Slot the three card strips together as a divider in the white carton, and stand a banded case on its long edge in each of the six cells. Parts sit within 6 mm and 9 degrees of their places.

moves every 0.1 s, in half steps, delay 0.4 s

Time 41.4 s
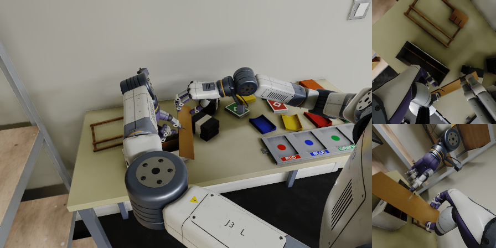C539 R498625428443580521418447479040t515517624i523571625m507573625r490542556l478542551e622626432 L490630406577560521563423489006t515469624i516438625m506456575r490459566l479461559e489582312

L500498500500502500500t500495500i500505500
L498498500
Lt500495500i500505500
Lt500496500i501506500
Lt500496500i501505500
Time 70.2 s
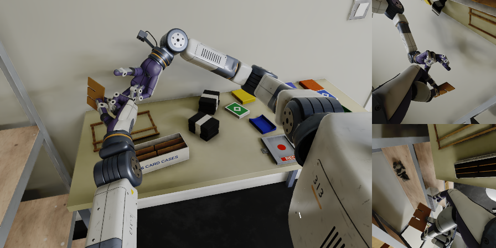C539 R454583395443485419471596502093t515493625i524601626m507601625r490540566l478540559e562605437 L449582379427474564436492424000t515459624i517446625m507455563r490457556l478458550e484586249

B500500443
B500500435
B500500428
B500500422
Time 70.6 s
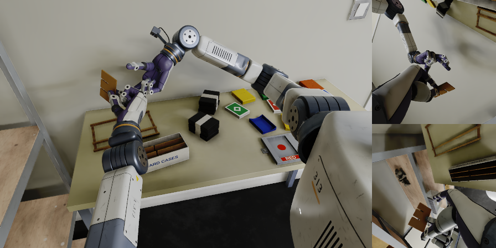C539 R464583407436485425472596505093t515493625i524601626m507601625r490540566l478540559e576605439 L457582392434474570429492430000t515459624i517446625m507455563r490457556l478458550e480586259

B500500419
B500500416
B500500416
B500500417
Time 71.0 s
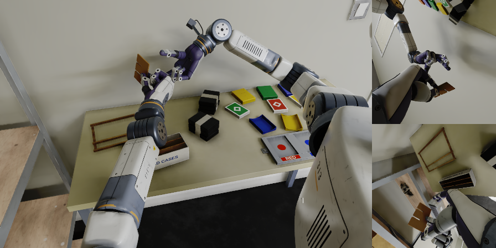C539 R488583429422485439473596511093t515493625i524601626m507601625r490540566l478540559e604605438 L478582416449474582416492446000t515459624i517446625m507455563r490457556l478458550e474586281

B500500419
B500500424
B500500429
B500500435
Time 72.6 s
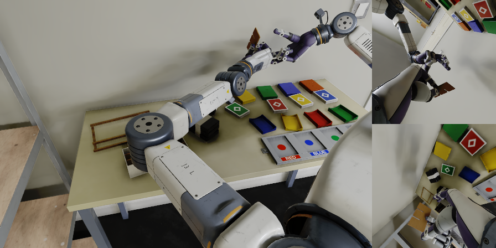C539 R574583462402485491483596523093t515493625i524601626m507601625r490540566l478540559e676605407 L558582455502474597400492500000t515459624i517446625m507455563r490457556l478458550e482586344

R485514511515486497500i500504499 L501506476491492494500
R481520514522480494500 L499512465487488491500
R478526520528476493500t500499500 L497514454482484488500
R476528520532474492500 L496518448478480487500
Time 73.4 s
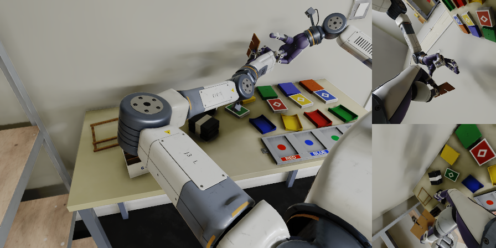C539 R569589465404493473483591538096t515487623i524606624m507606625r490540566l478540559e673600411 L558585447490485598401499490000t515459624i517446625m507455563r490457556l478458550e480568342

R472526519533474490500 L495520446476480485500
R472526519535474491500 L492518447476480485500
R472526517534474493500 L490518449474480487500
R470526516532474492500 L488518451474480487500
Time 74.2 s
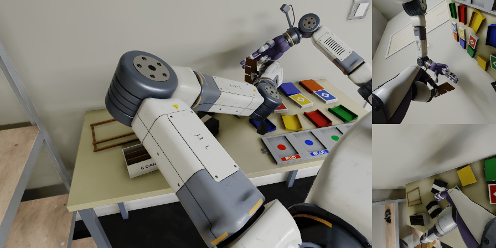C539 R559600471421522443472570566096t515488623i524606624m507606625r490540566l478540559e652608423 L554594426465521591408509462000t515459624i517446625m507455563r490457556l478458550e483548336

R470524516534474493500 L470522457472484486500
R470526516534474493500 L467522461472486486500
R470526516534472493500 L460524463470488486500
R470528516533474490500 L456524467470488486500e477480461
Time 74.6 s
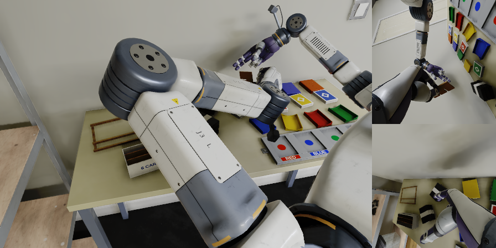C539 R554606474433538436462557573096t515488623i524606624m507606625r490540566l478540559e642609427 L550598417458540582413510451000t516459624i516446625m507455563r490457556l478458550e482543332

R470526516533474490500 L449526469470490486500e476480456
R470526516532474492500 L446526473471492484500e475482454
R471526514532472492500 L439526478471494484500
R468526516534472493500 L430530482469496483500
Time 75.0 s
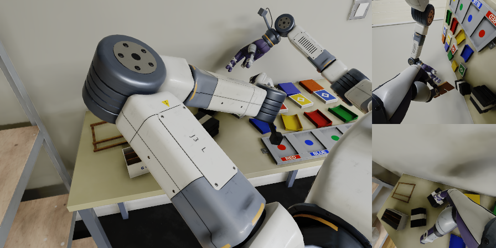C539 R549611477448556436451542576096t515488623i524606624m507606625r490540566l478540559e634607429 L542604409456558569419507442000t516459624i516446625m507455563r490457556l478458550e478540326

R468528516534472493500 L421530486469500483500
R471528514532474492500 L420530490471502484500
R475522511528478493500 L429524496476502487500
R482516509521484496500 L445520499480502490500
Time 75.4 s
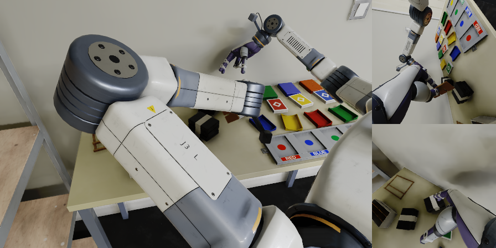C539 R544617480463572441439529574096t515488623i524606624m507606625r490540566l478540559e626606431 L531609404460574554422503437000t516459624i516446625m507455563r490457556l478458550e473537317

R486512507517486497500 L453514503485502493500e532462494
R488514510517486497500 L452510507487502493500e495502493
R482518511522482494500 L437516510484506489500e424582483
R473524511528478493500 L419526508476508485500
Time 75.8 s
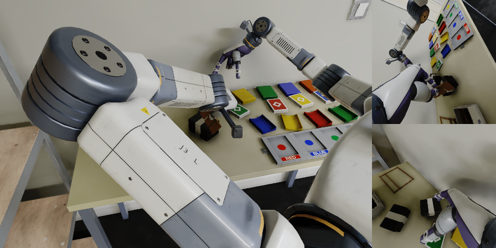C539 R540622483474583450430519568096t515488623i524606624m507606625r490540566l478540559e620605431 L518615402468585541421500438000t516459624i516446625m507455563r490457556l478458550e475530311

R467526512532474492500 L401534506471510482500
R469528514532474492500 L401532506473512482500
R473526515532472492500 L406530510473512482500
R474528515532472494500 L410528512475510485500e484574519
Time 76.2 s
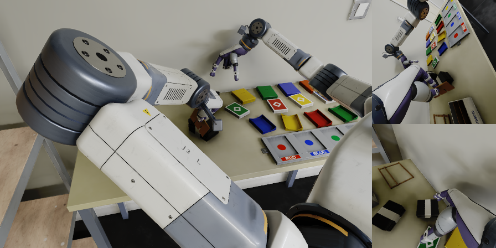C539 R537625485482590460422512562096t515488623i524606624m507606625r490540566l478540559e616604432 L507618404475591532420499441000t516459624i516446625m507455563r490457556l478458550e466540308

R473530513534472495500 L406530512474510487500e499556535
R473532515532474492500 L406532512474510487500
R473544513530476492500 L418536510478508487500t501489496i502512495
R475552511526478495500 L437538508484506491500
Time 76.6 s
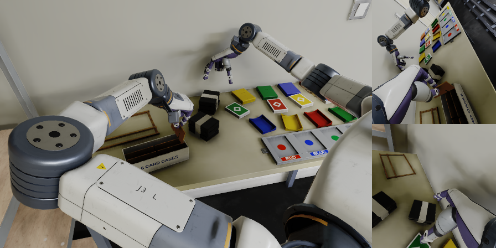C539 R532631489493597478412504548096t515488623i524606624m507606625r490540566l478540559e610604431 L489624405488598516416498447000t516459624i516446625m507455563r490457556l478458550e456562308

R486554507517486497500 L462534505491504494500
R495544503 L483526503
R500526500 L496516501498500502500
hold
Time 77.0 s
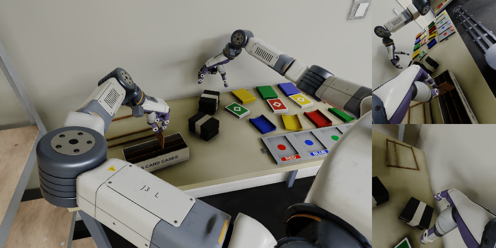C539 R527639492499600496406501534096t515488623i524606624m507606625r490540566l478540559e606606430 L474631406497600502413498452000t515459624i516446625m507455563r490457556l478458550e458571316

hold
hold
hold
hold
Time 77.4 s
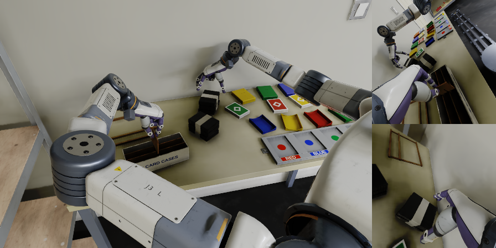C539 R526645492500600500405500531096t515488623i524606624m507606625r490540566l478540559e606608430 L471635406498600500412498452000t515459624i516446625m507455563r490457556l478458550e459574319

hold
hold
hold
L498504500502500500500
L496508497504500499500
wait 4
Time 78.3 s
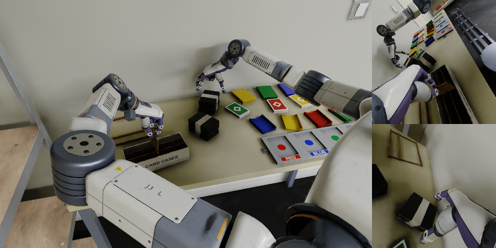C539 R526645492500600500405500531096t515488623i524606624m507606625r490540566l478540559e606608430 L471635406497600501412498452000t515459624i516446625m507455563r490457556l478458550e459575318

L500504502
L502506502
R500500500 L502508500500500502500
L502508500
L500508500
L500508500
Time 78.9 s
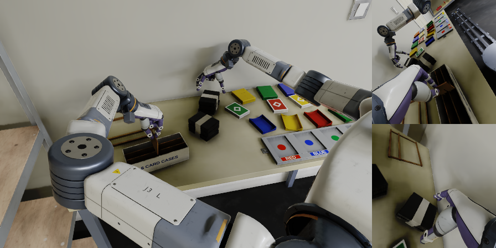C539 R526645492500600500405500531096t515488623i524606624m507606625r490540566l478540559e606608430 L471636406498600502412499452000t515459624i516446625m507455563r490457556l478458550e458576318

L500508500
L500510500
L500510500
L500508500
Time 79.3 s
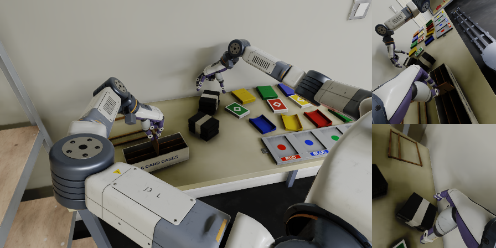C539 R526645492500600500405500531096t515488623i524606624m507606625r490540566l478540559e606608430 L471637406497600502412498452000t515459624i516446625m507455563r490457556l478458550e458576318

Le501496504
hold
hold
hold
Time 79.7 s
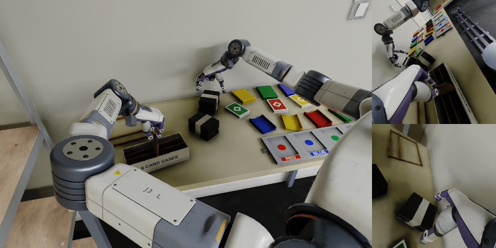C539 R526644492500600500405500531096t515488623i524606624m507606625r490540566l478540559e606608430 L471639406497600502412498452000t515459624i516446625m507455563r490457556l478458550e458577318

hold
L498510500500498498500
L496516499500496498500
L496520499501494496500
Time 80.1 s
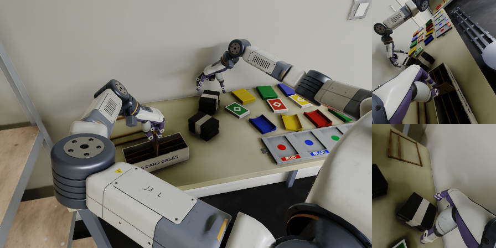C539 R526645492500600500405500531096t515488623i524606624m507606625r490540566l478540559e606608430 L471639406497600502412498452000t515459624i516446625m507455563r490457556l478458550e459576318

L494524499503494496500t503490497
L496522501503494496500
L498522500503494496500
L500522498
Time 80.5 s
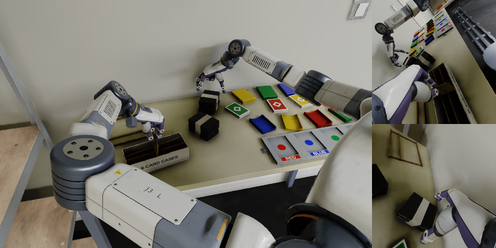C539 R526644492500600500405500531096t515488623i524606624m507606625r490540566l478540559e606608430 L471640406498600502413499450000t515459624i516446625m507455563r490457556l478458550e458577318

L500520498502498498500
L498514500
L498514500500500498500
L498514500501500496500
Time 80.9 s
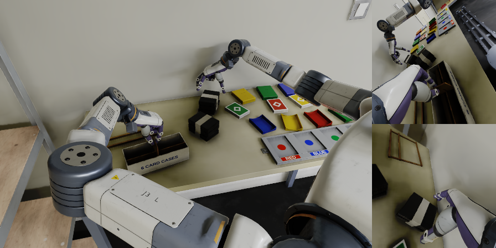C539 R526645492500600500405500531096t515488623i524606624m507606625r490540566l478540559e606608430 L471644406500600504415502447000t515460625i516447625m507455563r490457556l478458550e457580316

L496514499501500496500
L496514499501500496500
L496512499501500496500
L496512499501500496500
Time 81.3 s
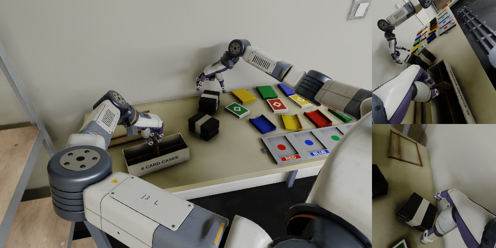C539 R526644492500600500405500531096t515488623i524606624m507606625r490540566l478540559e606608430 L471644406501600505415504447000t515460625i517447625m507455563r490457556l478458550e457581316

L496512499501500496500
L496512499501500496500
L496512497501500496500
L498512498501500496500
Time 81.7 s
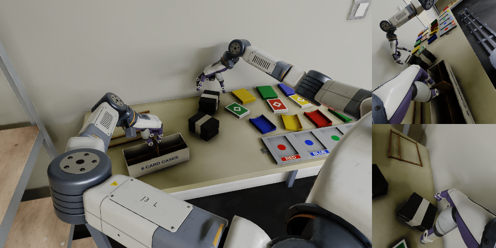C539 R526644492500600500405500531096t515488623i524606624m507606625r490540566l478540559e606608430 L471645406504600506415507447000t515460625i516447625m507455563r490457556l478458550e457582315

L498512500501500496500t504488496i502510497
L498512500501500496500
L498512500501500496500
L498510500501500496500
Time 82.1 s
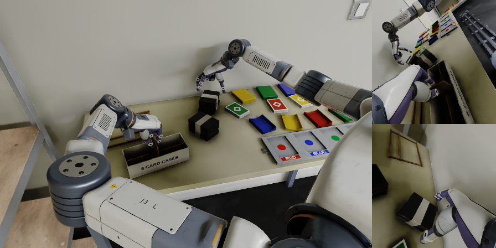C539 R526644492500600500405500531096t515488623i524606624m507606625r490540566l478540559e606608430 L470645406506600508416509447000t515459625i516447625m507455563r490457556l478458550e456583315

L498510500e500518500
hold
hold
hold
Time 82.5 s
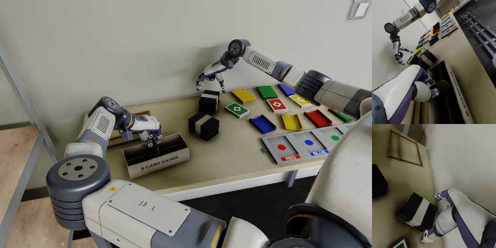C539 R526644492500600500405500531096t515488623i524606624m507606625r490540566l478540559e606608430 L470646406509599509416512447000t515458624i517446626m507455563r490457556l478458550e456585314

hold
hold
hold
hold
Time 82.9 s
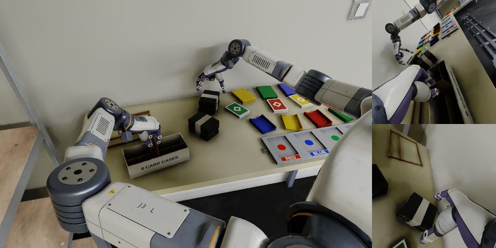C539 R526645492500600500405500531096t515488623i524606624m507606625r490540566l478540559e606608429 L470646406509599509416513447000t516458624i517445626m507455563r490457556l478458550e456586314

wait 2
L500514498
L500520498
L500526498
L500528498
L500526498t503491497i501512495
L500524500
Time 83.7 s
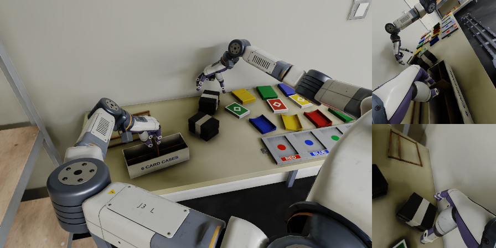C539 R526644492500600500405500531096t515488623i524606624m507606625r490540566l478540559e606608429 L470647406509599509416512447000t516458624i517445626m507455563r490457556l478458550e456587314

L500520500
hold
hold
hold
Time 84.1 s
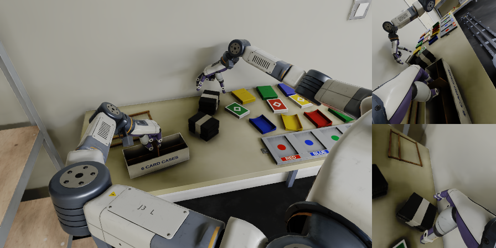C539 R526644492500600500405500531096t515488623i524606624m507606625r490540566l478540559e606608429 L470650406509599509416513447000t516458624i516446625m507455562r490457556l478458550e456589314

L500512500t503483494i503517493m500500501r500500501l500500501
L500514498t504478491i504522490
Li504523489
Lr500500499
Li504523489
hold
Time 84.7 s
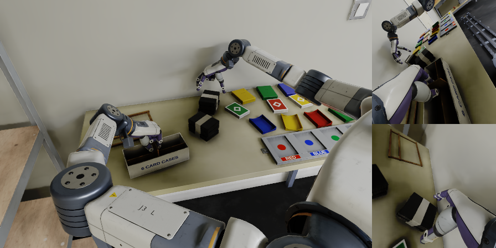C539 R526644492500600500405500531096t515488623i524606624m507606625r490540566l478540559e606608429 L470651406509599509416513447000t516459624i516446625m507455563r490457556l478458551e456589314

hold
L500504500
L500502500
L498498500
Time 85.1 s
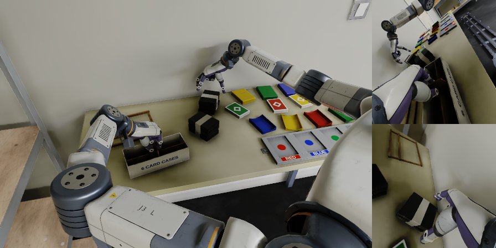C539 R526644492500600500405500531096t515488623i524606624m507606625r490540566l478540559e606608429 L470652406509599509416513447000t515458624i516446625m507455563r490457556l478458551e456590314

L498494500
L500492500500500498500
L500488500
L500490500
L500490500
hold
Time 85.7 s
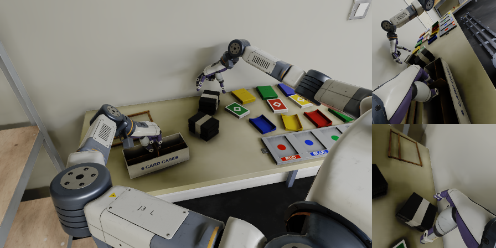C539 R526645492500600500405500531096t515488623i524606624m507606625r490540566l478540559e606608429 L470651406509599509416513447000t516459624i516447625m507455563r490457556l478458551e456589314

hold
hold
L500492500
L500484500
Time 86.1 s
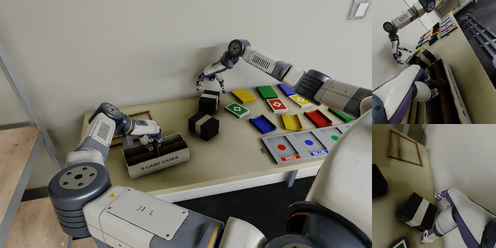C539 R526645492500600500405500531096t515488623i524606624m507606625r490540566l478540559e606608429 L470649405510599509416513447000t516459624i516447625m507455563r490457556l478458551e456589313

L500474500
L500470500e498478502
L500464500
L500460500502500502500
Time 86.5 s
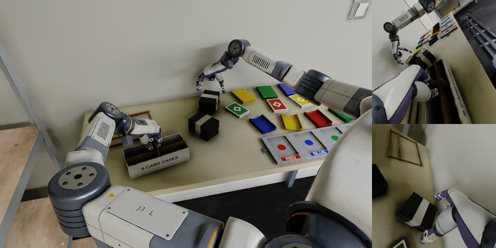C539 R526645492500600500405500531096t515488623i524606624m507606625r490540566l478540559e606608429 L470648406510599509416513447000t516459624i516447625m507455563r490457556l478458551e456588313

L502456498503502505500
L502454498505502505500
L502458498
L500468498504500503500
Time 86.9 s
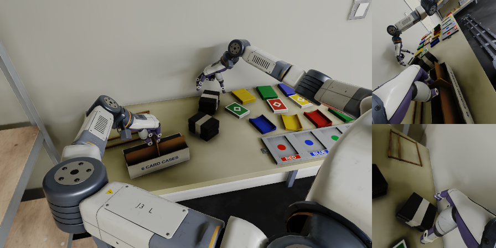C539 R526645492500600500405500531096t515488623i524606624m507606625r490540566l478540559e606608429 L470642406510599509416513447000t516459624i516447625m507455563r490457556l478458551e455584313

L500482500
hold
hold
hold
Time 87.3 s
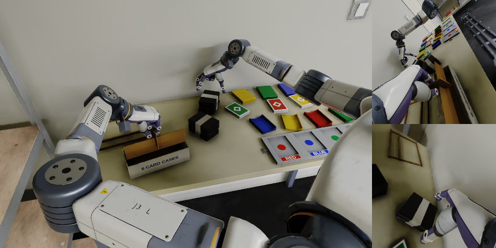C539 R526645492500600500405500531096t515488623i524606624m507606625r490540566l478540559e606608429 L471634405507599511415512448000t516459624i516447625m507455563r490457556l478458551e454580311

L495502497498496498500
L487502495498490498500
L473502492499480496500e491496482
L463502491497474493500e491494476
L454502487496466491500e488492467
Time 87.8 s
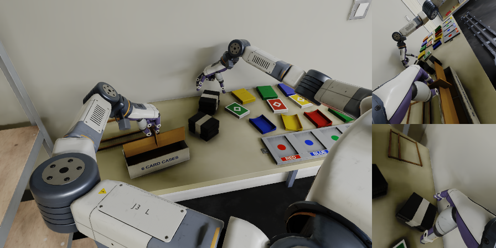C539 R526645492500600500405500531096t515488623i524606624m507606625r490540566l478540559e606608429 L471633405507599512415512448000t516459624i516447625m507455563r490457556l478458551e454580310

L450502486496462489500
L448502483496458489500
L448504483496458489500
L450504484496460491500
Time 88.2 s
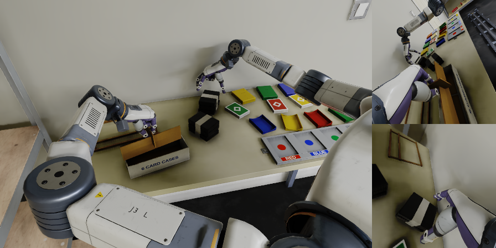C539 R526645492500600500405500531096t515488623i524606624m507606625r490540566l478540559e606608429 L465633404509599511423514437000t516459624i516447625m507455563r490457556l478458551e453579306

L450502486496460491500
L452502486496460489500
L452502486494460489500e495488474
L450502484494460489500e495488474
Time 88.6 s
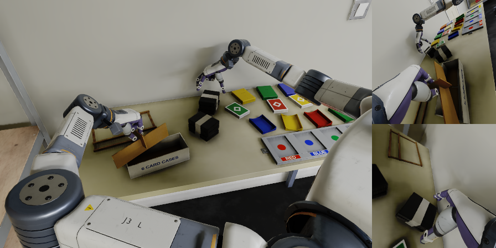C539 R526645492500600500405500531096t515488623i524606624m507606625r490540566l478540559e606608429 L456634401513599511444517419000t516459624i516447625m507455563r490457556l478458551e450579298

L450502486496460491500e497482477
L450504486496460491500
L450502486496460491500
L450502484496460489500
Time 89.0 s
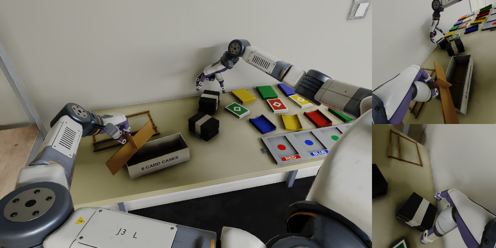C539 R526645492500600500405500531096t515488623i524606624m507606625r490540566l478540559e606608429 L447634398517598512468517407000t516459624i516447625m507455563r490457556l478458551e449577293

L448502483496460489500
L448506483496460491500
L448508485494460491500
L452516484494462491500
